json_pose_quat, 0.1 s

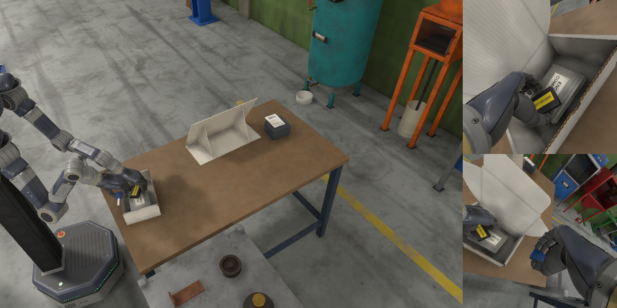R 458 -359 1064, 0 0 -100, 100 5 0, 25, tips 16 26 124, 22 66 126, 5 65 125, -12 62 122, -28 63 110. L 507 -171 850, 0 0 -100, -91 42 0, 62, tips 15 -8 124, 21 -85 125, 4 -85 125, -12 -86 122, -27 -88 109. Base. Camera 640 -1421 2186, 21 69 -69, 94 -33 -4
{"right": {"position": [0.458, -0.359, 1.064], "rotation": [0.002, -0.689, -0.725, -0.001], "gripper": 0.025, "thumb": [0.016, 0.026, 0.124], "index": [0.022, 0.066, 0.126], "middle": [0.005, 0.065, 0.125], "ring": [-0.012, 0.062, 0.122], "little": [-0.028, 0.063, 0.110]}, "left": {"position": [0.507, -0.171, 0.850], "rotation": [0.001, 0.540, -0.841, 0.000], "gripper": 0.062, "thumb": [0.015, -0.008, 0.124], "index": [0.021, -0.085, 0.125], "middle": [0.004, -0.085, 0.125], "ring": [-0.012, -0.086, 0.122], "little": [-0.027, -0.088, 0.109]}, "base": [0.000, 0.000, 0.000]}

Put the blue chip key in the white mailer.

{"right": {"position": [0.458, -0.359, 1.065], "gripper": 0.010, "thumb": [0.017, 0.046, 0.119], "index": [0.020, 0.054, 0.122], "middle": [0.004, 0.063, 0.124], "ring": [-0.012, 0.056, 0.120]}, "left": {"position": [0.507, -0.169, 0.881], "little": [-0.027, -0.087, 0.109]}}
